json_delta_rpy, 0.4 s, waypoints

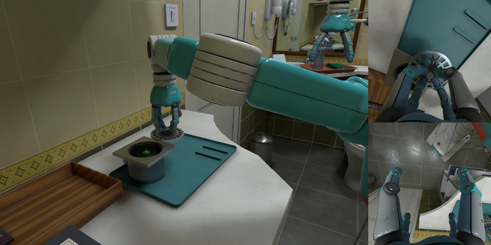R 419 21 288, 0 0 -100, 0 100 0, 126, tips 0 -73 123, 72 0 123, 0 72 123, -72 0 123. L 407 581 127, 1 0 -100, 35 -94 0, 12, tips 0 14 123, 13 0 123, 0 -12 123, -13 0 123. Base. Camera -227 746 400, 88 -30 -36, -33 -94 -2

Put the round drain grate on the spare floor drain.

{"right": {"position": {"x": -0.4, "y": -0.9, "z": -0.6}}, "left": {"position": {"x": -12.3, "y": 61.5, "z": -8.0}, "rotation": {"roll": -0.4, "pitch": -0.3, "yaw": -0.1}, "grip": 0.00, "thumb": {"thumb_x": 0.0, "thumb_y": -12.7, "thumb_z": -6.4}, "index": {"index_x": -16.1, "index_y": 0.0, "index_z": -9.5}, "middle": {"middle_x": 0.0, "middle_y": 17.8, "middle_z": -10.9}, "ring": {"ring_x": 17.7, "ring_y": 0.0, "ring_z": -9.8}}, "base": {"forward": -0.7, "left": 0.0, "turn_left": 0.0}}
